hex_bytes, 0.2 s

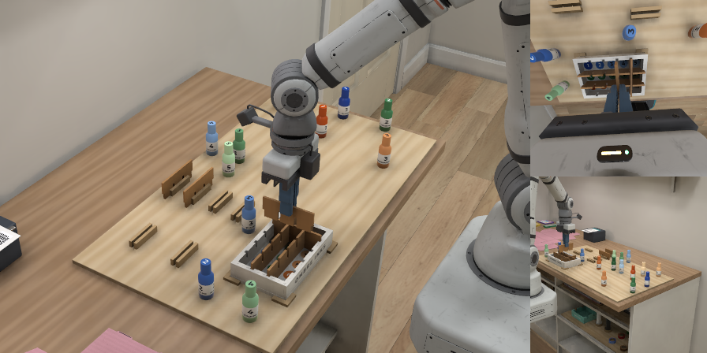R 62 775 1016, 0 100 0, 48 0 88, 3. Camera 894, 2 58 82, 100 -3 0

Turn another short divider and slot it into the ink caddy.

7E47F68C67FF80082EFFE
